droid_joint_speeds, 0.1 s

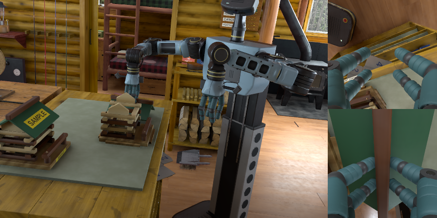R joints 68 71 -71 114 -97 91 2, 427 -302 109, 0 1 -100, -76 -65 0, 13, tips 19 -14 129, 19 15 130, -19 15 130, -19 -14 130. L joints 94 55 -79 91 -87 104 59, 505 287 236, 0 0 -100, 93 37 0, 32, tips 19 24 131, 19 -24 131, -19 -24 131, -19 24 131. Torso joints 774. Base. Camera 1328 992 629, -62 -71 -34, -77 63 8

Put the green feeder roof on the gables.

[0.43, -0.18, 0.30, -0.08, 0.30, 0.67, 0.20, 1.00, 0.000, 0.000, 0.000, 0.000, 0.000, 0.000, 0.000, 0.000, 0.000, 0.000, 0.000, 0.000, 0.00, 0.00, 0.00, 0.00, 0.00, 0.00, 0.00, 0.71, 0.000, 0.000, 0.000, 0.000, 0.000, 0.000, 0.000, 0.000, 0.000, 0.000, 0.000, 0.000, 0.000, 0.000, 0.000, 0.00]
